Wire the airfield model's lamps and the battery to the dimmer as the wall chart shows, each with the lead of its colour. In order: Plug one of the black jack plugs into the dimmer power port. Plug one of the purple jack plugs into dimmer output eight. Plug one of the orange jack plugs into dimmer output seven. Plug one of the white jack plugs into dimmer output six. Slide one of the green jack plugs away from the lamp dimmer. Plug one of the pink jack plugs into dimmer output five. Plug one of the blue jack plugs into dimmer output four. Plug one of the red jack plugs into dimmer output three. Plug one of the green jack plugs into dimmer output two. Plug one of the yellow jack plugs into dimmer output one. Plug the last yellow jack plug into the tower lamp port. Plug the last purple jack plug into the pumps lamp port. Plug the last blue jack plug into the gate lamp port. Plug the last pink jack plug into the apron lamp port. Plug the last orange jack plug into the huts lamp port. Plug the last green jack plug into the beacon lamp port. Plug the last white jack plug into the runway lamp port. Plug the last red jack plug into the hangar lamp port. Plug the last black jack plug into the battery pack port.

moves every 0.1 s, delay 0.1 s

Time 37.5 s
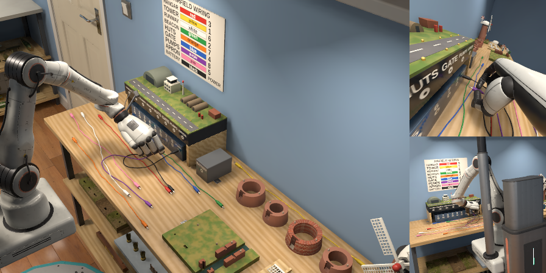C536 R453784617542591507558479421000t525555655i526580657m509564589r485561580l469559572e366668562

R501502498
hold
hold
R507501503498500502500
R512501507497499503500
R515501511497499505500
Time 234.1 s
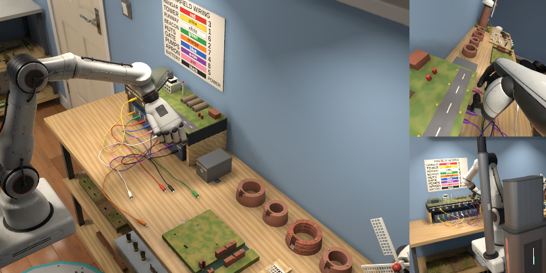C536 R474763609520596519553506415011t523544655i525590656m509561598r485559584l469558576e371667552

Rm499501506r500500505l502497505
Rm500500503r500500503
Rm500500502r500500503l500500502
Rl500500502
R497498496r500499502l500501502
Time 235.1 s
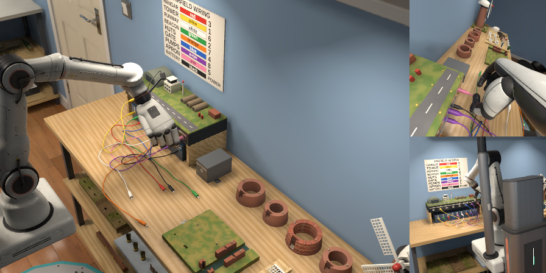C536 R467759600520596520553506415011t524543655i525590657m509561605r486557594l470555584e363664545

R488512462499511500500
R490513465498515500500
R491514468498517500500
R491514468499518500500
R492514468498518500500
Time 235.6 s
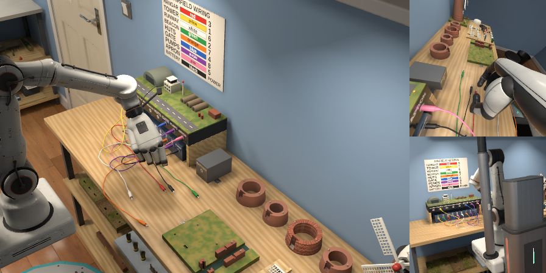C536 R460765580526596514531506405011t524543655i525590657m509561605r486557594l470555584e357662539

R492514468498518501500
R492514469498518501500
R492514469498518501500
R492515469498518500500
R492514469498518500500
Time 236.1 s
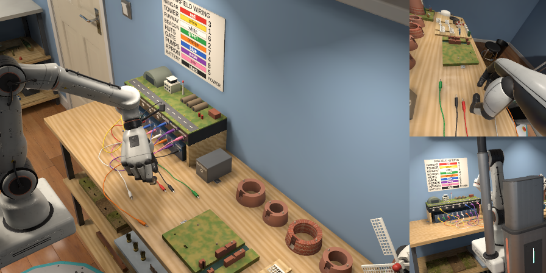C536 R455771563529596503498504400011t524543655i525590657m509561605r486557594l470555584e359662540

R492514469498518501500
R492514468499518501500
R493514468499517501500
R493514469498517501500
R493514470498518500500
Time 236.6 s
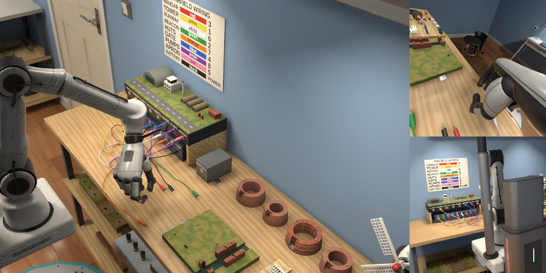C536 R449778545528596492465503406011t524543655i525590657m509561605r486557594l470555584e364663540

R493515470498518500500
R494516473498516501500
R495517478499514501500
R497516486499511501500
R499516493499507501500
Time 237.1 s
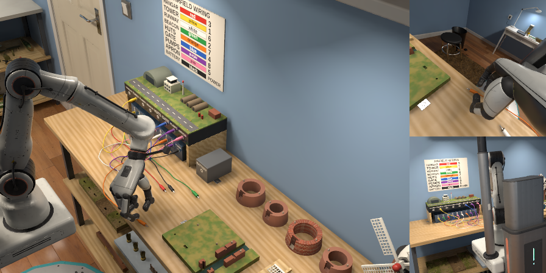C536 R445786530525595482439501421011t524543655i525590657m509561605r486557594l470555584e372665540

R501512499
hold
R501502500500500500500
hold
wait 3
R502501502
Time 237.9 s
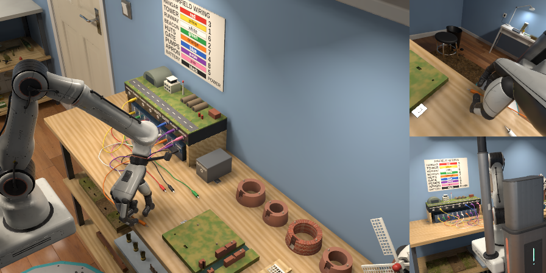C536 R445789529523595481436500423011t524543655i525590657m509561605r486557594l470555584e377666541

hold
R502502501
hold
hold
R501504498t501502500i500498500
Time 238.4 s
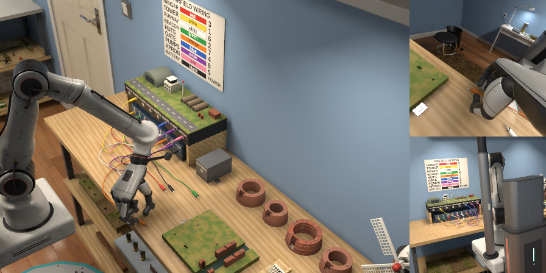C536 R445789530523595481436500423011t524543655i525590657m509561605r486557594l470555584e377667541

R502507496501499501500t501505500i501495500
R502510497i500495500
R501511499t500504500i500494500
R501509500i500494500
R501506500t500502500i501494500
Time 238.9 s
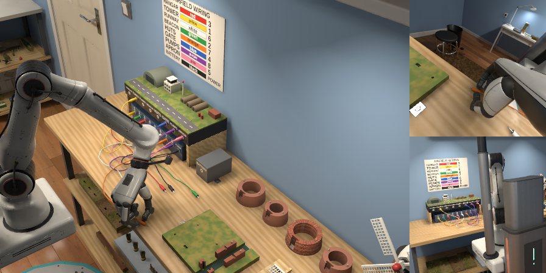C536 R445793529523596481436500423003t525549655i525584657m509561605r486557594l470555584e379667541

R501504500t500503500i501494499
Rt500504500i501494500
Rt500499500i500499500
Rt500504498i501495497m500501499r500500498l500500499
Rt501509495i502491494m500500496r500500496l500500496
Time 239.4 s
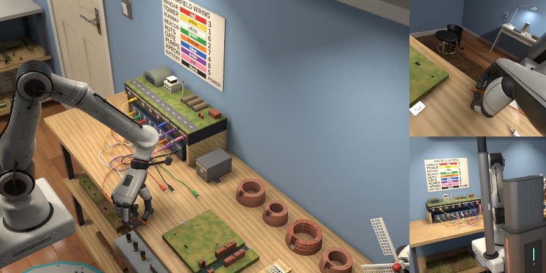C536 R445794529523596482437500423000t525550655i526579657m509561605r486557594l470555584e379668542

Rt501513494i502488493m500500495r500500496l501501496
Rm500500495r500500496l501501496
R501499500m500500496r500500496l501501497
R501494500t501508497i501493497m500500496r500501496l501501497
R501487502500498500500t501504499i501496499m500500496r500501496l500501497
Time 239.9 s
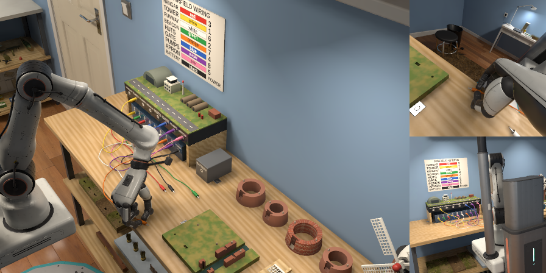C536 R445793529523596481436500423000t524552654i526577656m509562598r486557587l470557578e379668541

R501481506500495500500m500500496r500501496l500501497
R499479514499492500500t501505498m500500496r500501496l500501497
R498480526499488500500i501495497m500500496r500501496l500501497
R497482537499486500500t501506497i501494497m500501497r500501497
R496485544499485500500t501507496i501493496m500502498r499502498l500501499
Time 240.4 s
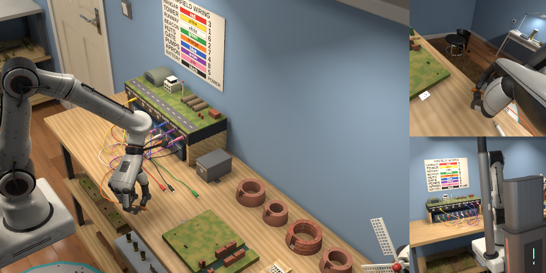C536 R444782538526595484449499414000t525551655i527577657m509562591r486558581l469559573e370664541

R495489546499484500500t501508496m500502498
R495490548499483499500t501509496i501492496r499502499
R494492548500483499500
R495491549500482500500t501510496
R495491548500483500500
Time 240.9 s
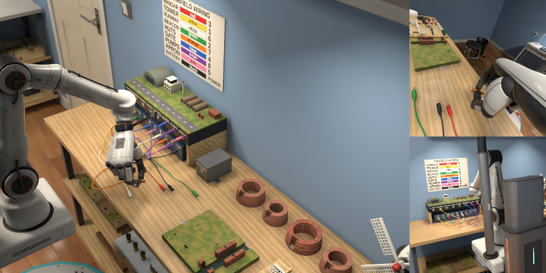C536 R441776562531595489475497403000t525552654i526577657m509564589r485561580l469560572e362663543

R495491548500483499500
R495492548501483499500
R495492549501483499500
R496492548500482499500
R496491548501482499500
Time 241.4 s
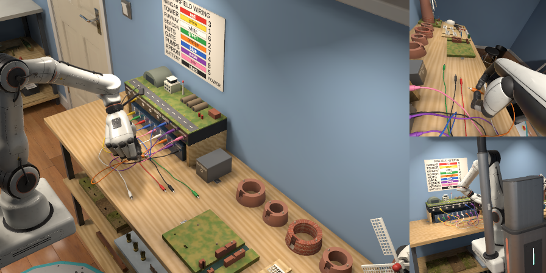C536 R438769592535594498510495401000t525552655i526577657m509564589r485561580l469560572e359663546

R496491548501483500500
R495491548501483500500
R496492548501482499500
R496491548501482498500
R497493545501483499500
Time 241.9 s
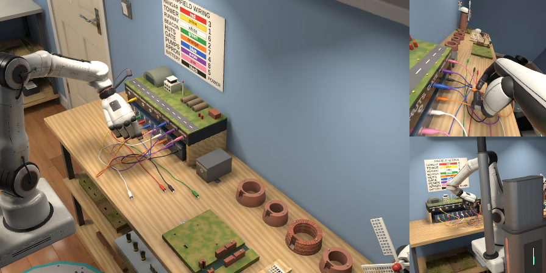C536 R435763620535593509541493409000t525552655i526577657m509564589r485561580l469560572e358664551

R500496539501486499500
R504501530501489499500
R508507519502492500500
R508509509
R506505502501498500500
